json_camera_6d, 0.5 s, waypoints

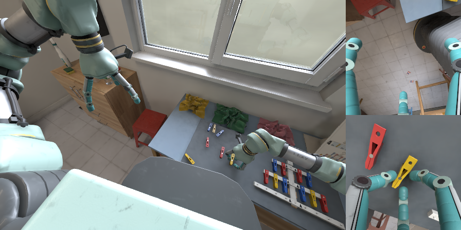R 336 251 634, -3 64 77, 88 39 -28, 28, tips 0 -22 147, 18 10 147, -20 11 147. L -199 -67 398, 0 65 76, 96 21 -18, 142, tips 0 82 147, 71 -41 147, -71 -41 147. Base. Camera 679, 0 -65 -76
{"right": {"position": [0.336, 0.251, 0.634], "rotation": [0.481, -0.666, 0.570, 0.876, 0.390, -0.283], "gripper": 0.028, "thumb": [0.000, -0.022, 0.147], "index": [0.018, 0.010, 0.147], "middle": [-0.020, 0.011, 0.147]}, "left": {"position": [-0.199, -0.067, 0.398], "rotation": [0.280, -0.733, 0.620, 0.960, 0.212, -0.182], "gripper": 0.142, "thumb": [0.000, 0.082, 0.147], "index": [0.071, -0.041, 0.147], "middle": [-0.071, -0.041, 0.147]}, "base": [0.000, 0.000, 0.000]}

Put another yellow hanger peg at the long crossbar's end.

{"right": {"position": [0.336, 0.256, 0.640], "rotation": [0.483, -0.667, 0.567, 0.875, 0.392, -0.284], "gripper": 0.008, "thumb": [0.000, -0.013, 0.144], "index": [0.006, 0.004, 0.143], "middle": [-0.009, 0.005, 0.143]}, "left": {"position": [-0.199, -0.067, 0.398], "rotation": [0.280, -0.733, 0.620, 0.960, 0.212, -0.182], "gripper": 0.142, "thumb": [0.000, 0.082, 0.147], "index": [0.071, -0.041, 0.147], "middle": [-0.071, -0.041, 0.147]}, "base": [0.000, 0.000, 0.000]}
